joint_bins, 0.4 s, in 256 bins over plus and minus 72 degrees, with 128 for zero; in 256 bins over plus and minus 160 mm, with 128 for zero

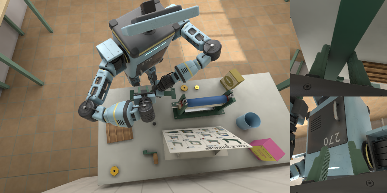R joints 102 57 -73 110 -26 105 -80, 280 -214 1209, -73 42 -55, -50 -87 1, 33. L joints 113 2 -110 107 -72 44 151, 264 -129 985, -26 -37 -89, 83 -56 -1, 32. Torso joints 494. Base. Camera 577 -403 1962, -31 21 -93, 60 80 -2

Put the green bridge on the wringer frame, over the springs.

128 128 128 128 128 128 128 76 135 150 137 133 142 143 112 0 128 128 128 128
